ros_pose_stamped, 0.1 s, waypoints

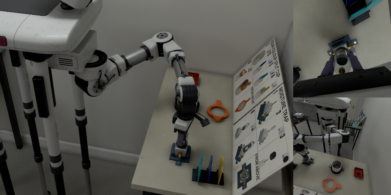R 632 -82 83, 0 0 -100, -23 -97 0, 41. Base. Camera 635 -1119 1037, -12 80 -59, 98 18 4
pose: {position: {x: 0.6317, y: -0.0818, z: 0.0828}, orientation: {x: -0.993, y: 0.116, z: -0.002, w: 0.002}}
gripper: {position: 0.0409}
base: {forward: 0.0000, left: 0.0000, turn_left: 0.000}

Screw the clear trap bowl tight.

pose: {position: {x: 0.6311, y: -0.0820, z: 0.0821}, orientation: {x: -0.838, y: 0.546, z: 0.002, w: 0.001}}
gripper: {position: 0.0313}
base: {forward: 0.0001, left: 0.0002, turn_left: 0.000}
